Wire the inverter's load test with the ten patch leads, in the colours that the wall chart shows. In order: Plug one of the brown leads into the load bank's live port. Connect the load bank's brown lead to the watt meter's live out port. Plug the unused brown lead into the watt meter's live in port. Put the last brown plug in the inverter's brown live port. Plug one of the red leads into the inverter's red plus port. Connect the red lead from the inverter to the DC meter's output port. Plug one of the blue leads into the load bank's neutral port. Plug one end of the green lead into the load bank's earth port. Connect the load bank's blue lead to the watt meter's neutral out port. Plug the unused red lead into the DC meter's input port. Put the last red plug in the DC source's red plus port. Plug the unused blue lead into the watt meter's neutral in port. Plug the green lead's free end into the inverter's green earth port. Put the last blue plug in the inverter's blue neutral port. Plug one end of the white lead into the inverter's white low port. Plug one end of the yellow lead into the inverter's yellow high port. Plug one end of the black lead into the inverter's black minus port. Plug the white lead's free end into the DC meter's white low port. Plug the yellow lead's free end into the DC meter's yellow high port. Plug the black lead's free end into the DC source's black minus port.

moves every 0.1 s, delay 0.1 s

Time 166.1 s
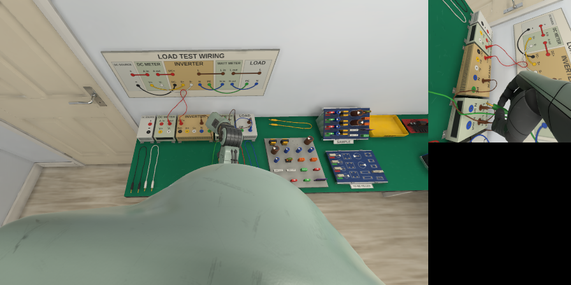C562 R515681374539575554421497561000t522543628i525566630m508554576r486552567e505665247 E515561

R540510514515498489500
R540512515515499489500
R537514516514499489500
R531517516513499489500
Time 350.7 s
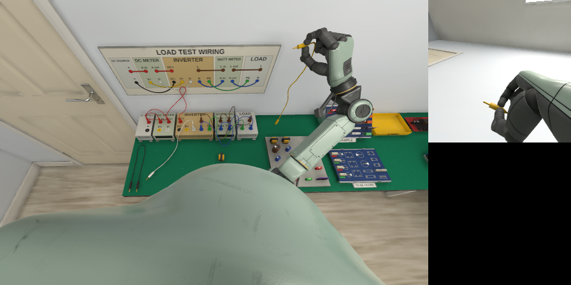C562 R565578373441505580489401498000t523543628i525566631m508554575r486552567e550646284 E515561

R460502483501496497500
R458504488501496497500
R459505489501497497500
R459505489501497497500
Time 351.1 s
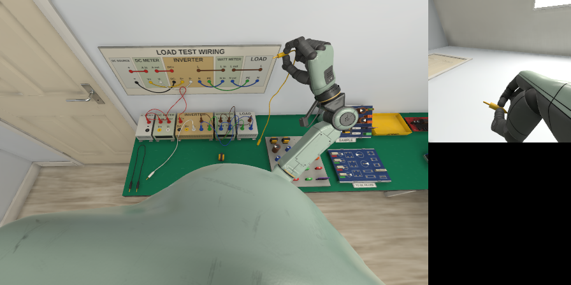C562 R547580367438507578484401496000t523543628i525566631m508554575r486552567e541653279 E515561

R459504488501497498500
R459504488501497498500
R459504489501497497500
R459504489501497497500
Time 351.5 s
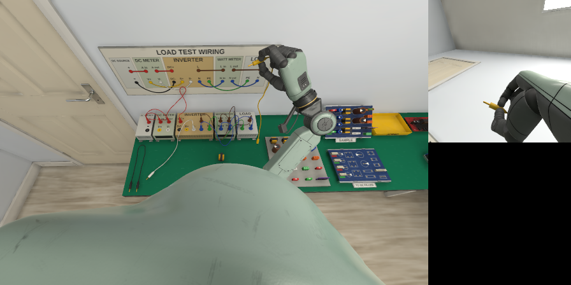C562 R530581363435508576481402494000t523543628i525566631m508554575r486552567e530658274 E515561

R460504488501497497500
R460504488501497497500
R459504488501497497500t502520489
R459504488501497497500
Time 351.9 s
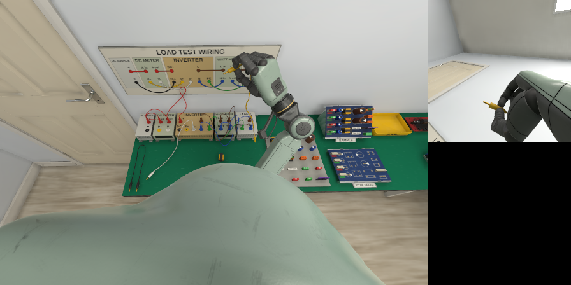C562 R511583358433510574477403492000t523543628i525565631m508554575r486552567e521661269 E515561

R459504488500497497500t503521488i505479485
R459504488500497497500
R459504488501498497500
R460504488501498497500
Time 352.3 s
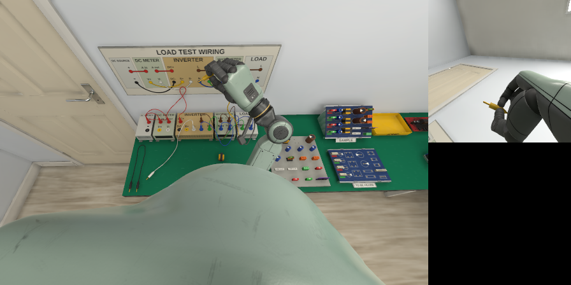C562 R493585352431513572472404491000t523543628i525565631m508554575r486552567e513664262 E515561

R460504488501497498500
R459504488501497498500
R459504488501497497500
R460505488501497497500
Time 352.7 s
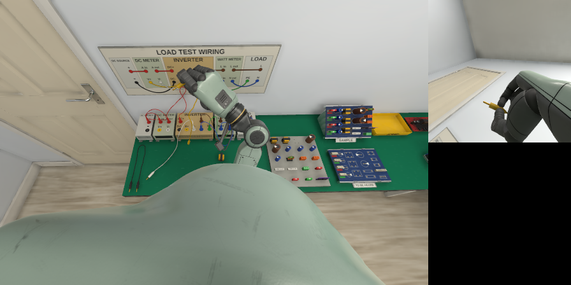C562 R472588346429515569468406488000t523543628i525565631m508554575r486552567e508665255 E515561

R462504489500498497500
R475502493
R492501497500499500500
Rt502520489
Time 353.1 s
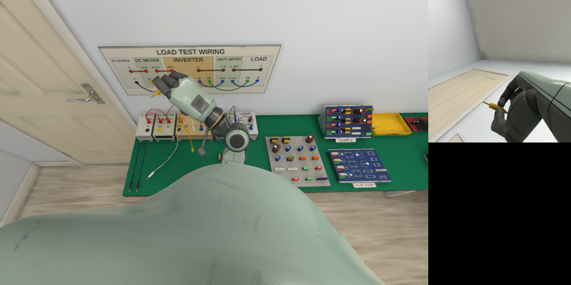C562 R463589343428517568466407488000t523543628i525565631m508554575r486552567e506665251 E515561

Rt502516492i504483489m500500499r500500499
Rt501512494i503487492m500501498r500501498
Rt500509496i502490494m500501499r500500499
hold
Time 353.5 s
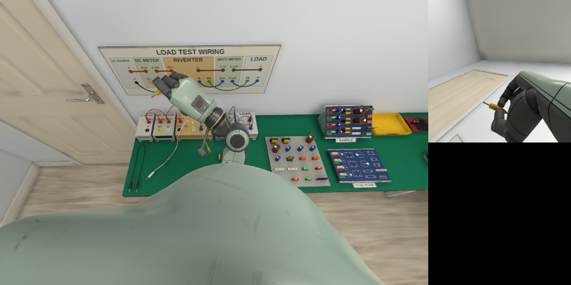C562 R463589343428517567467407488000t522543628i525565631m508555574r486553566e505665251 E515561

R493500499m500499501
R477502494501499498500
R465504490501498497500
R465504489500498498500t502512494i503488492m500500501r500500501
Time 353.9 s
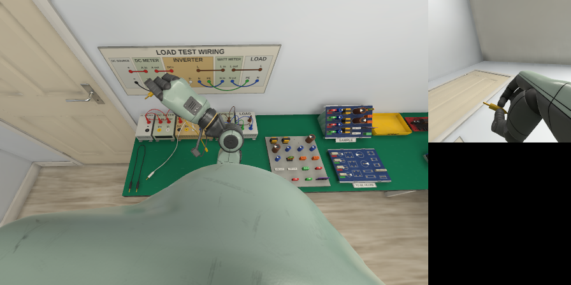C562 R452590341427518566464408486000t522542628i525565631m508554575r486552566e505665249 E515561

R474506492500499497500t502514493i503486491
R488515496501501495500t502517491i503484489
R498522499501503493500t502519490i504482487
R500523499501504492500t502516492i503484489
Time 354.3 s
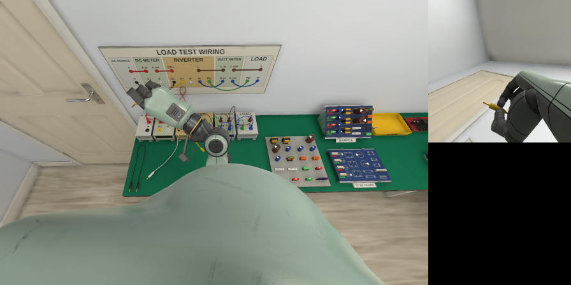C562 R447596339430523568458410486000t522543628i526565631m508554575r486552567e504665244 E515561

R500524500501506490500t502514493i502486491
R500530504500508488500t501511495i502488493m500500499
R501534509500510487500t502512494i503488492
R504533516500511487500t501511495i502489493
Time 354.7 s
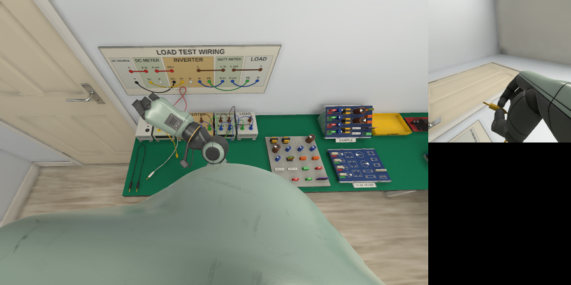C562 R449612342446534577439421493000t522543628i526565631m508554575r486552567e505665236 E515561

R505530522500512487500t502513493i503487491m500500501
R506527527500512487500t502515492i503484490
R506525529500512487500t503518490i504483488
R506525529499512487500t503520489i505481486
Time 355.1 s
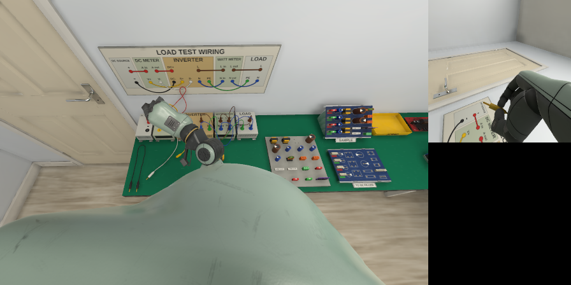C562 R452623353466542584426432503000t522543628i525565631m508554576r486552567e506665237 E515561

R506526527499512487500t503522487i505479484
R505528526500512486500
R505529524500512486500i505479485
R504532522500512487500
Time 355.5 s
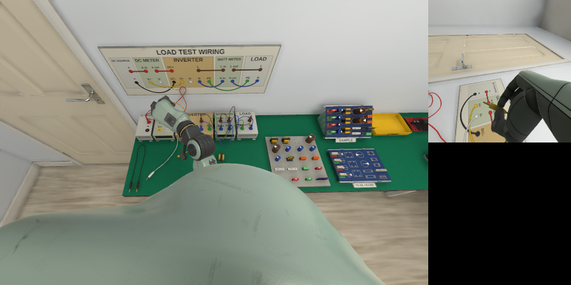C562 R455636365491547588416449518000t522543628i525565631m508554576r486552567e506665240 E515561

R503534519500512488500
R502534515500511488500
R501535513500511488500
R501535513500511488500
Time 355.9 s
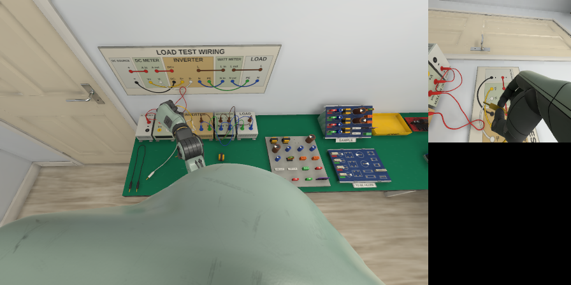C562 R458653374518546587412468535000t522543628i525565631m508554576r486552567e506665241 E515561

R502535515499511487500
R503534518499512487500
R503533521500512487500
R502533521500511487500
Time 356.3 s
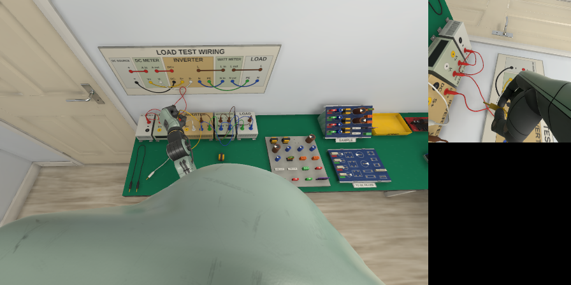C562 R460668382542540581415486551000t522543628i525565631m508554576r486552567e504665247 E515561

R502534519500511488500
R502534513500511489500
R500534507500509490500
R499530503500505494500
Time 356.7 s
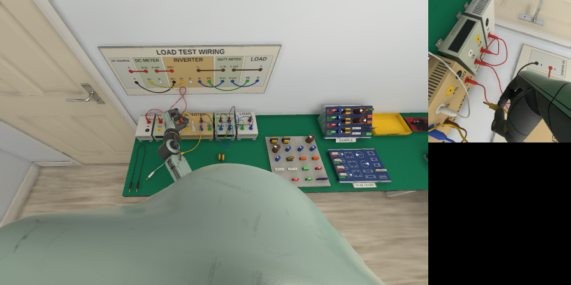C562 R462681386558532574422498562000t522543628i525565631m508554576r486552567e499665254 E515561

R500524501
R500513500t503519489i505481486
Rt502515492i503484490m500500499r500500499
R500500500t502511494i503488492m500501498
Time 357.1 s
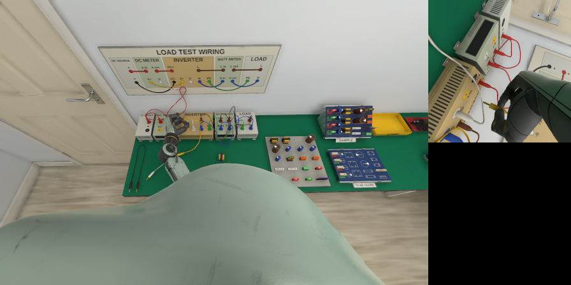C562 R461688387560531574423499563000t522543628i525565631m508554575r486552567e499665255 E515561

Rt501509495i502490493m500500499
hold
Ri502490494m500500501r500500501
R501501499
